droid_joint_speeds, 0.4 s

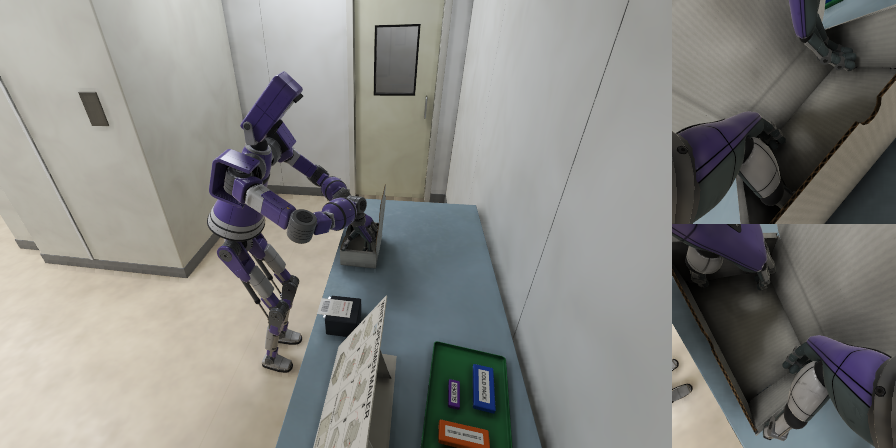R joints 89 28 -87 91 62 -87 37, 463 -93 65, -42 -37 -83, 79 31 -54, 81, tips 13 -2 124, 21 94 125, 5 93 125, -7 97 121. L joints 51 35 -57 108 15 -72 44, 482 103 17, 4 11 -99, -97 25 -1, 82, tips 15 2 124, 22 -96 125, 4 -94 125, -12 -94 122. Torso joints 476. Base. Camera 675 -1299 995, -19 82 -54, 98 20 -4

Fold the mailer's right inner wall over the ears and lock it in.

[-0.08, -0.05, -0.02, -0.12, -0.06, 0.09, 0.01, 0.22, 0.004, 0.005, 0.001, 0.000, 0.000, 0.000, 0.000, 0.000, 0.000, -0.007, -0.004, 0.001, 0.01, -0.01, 0.00, -0.01, 0.01, 0.00, -0.01, 0.33, 0.005, -0.003, 0.002, -0.002, 0.003, 0.000, 0.000, 0.000, 0.000, 0.000, -0.003, -0.002, -0.001, 0.000, 0.000, 0.000]
